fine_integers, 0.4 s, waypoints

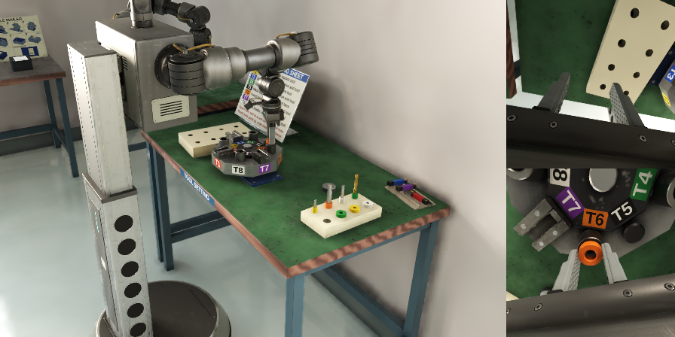R 490 -50 131, 0 0 -100, 42 91 0, 32. L 441 399 232, 0 0 -100, -3 -100 0, 58. Base. Camera -513 -1501 889, 48 75 -45, 84 -54 0
49024,-5000,13138,6720,30644,33,3194,44062,39909,23207,31386,-419,-19,5807,0,0,0

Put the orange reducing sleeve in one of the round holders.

49062,-4940,12652,6725,30654,45,4594,44032,39906,23221,31382,-417,0,5807,-2,0,4
